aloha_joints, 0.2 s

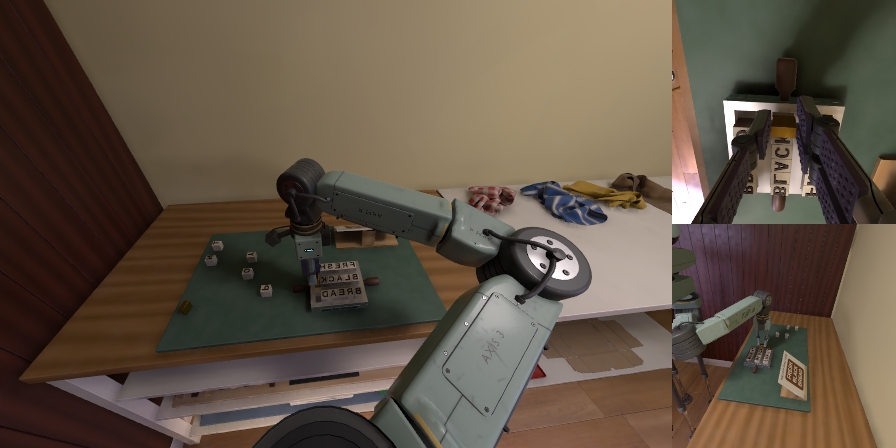R joints 63 101 -73 124 -71 97 -29, 602 9 81, 0 0 -100, 100 5 0, 23. Torso joints 592. Base. Camera 242 -10 514, 78 -9 -62, -11 -99 0
[1.097, 1.766, -1.277, 2.167, -1.244, 1.696, -0.498, 0.19, 0.592, 0.000, 0.000, 0.000]

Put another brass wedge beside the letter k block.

[1.103, 1.757, -1.289, 2.175, -1.258, 1.689, -0.500, 0.00, 0.592, 0.000, 0.000, 0.000]
